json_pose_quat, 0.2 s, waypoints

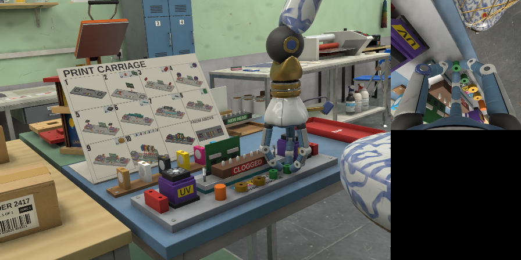R 340 109 20, 0 1 -100, -50 86 1, 17, tips 0 -15 146, 15 9 146, -14 9 145. Base. Camera -181 703 304, 80 -55 -24, -59 -81 -8
{"arm": {"position": [0.340, 0.109, 0.020], "rotation": [0.001, 0.260, -0.966, -0.004], "gripper": 0.017, "thumb": [0.000, -0.015, 0.146], "index": [0.015, 0.009, 0.146], "middle": [-0.014, 0.009, 0.145]}, "base": [0.000, 0.000, 0.000]}

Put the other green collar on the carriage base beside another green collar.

{"arm": {"position": [0.340, 0.109, 0.040], "rotation": [0.001, 0.262, -0.965, -0.004], "gripper": 0.023, "thumb": [0.000, -0.019, 0.146], "index": [0.017, 0.011, 0.146], "middle": [-0.017, 0.011, 0.145]}}
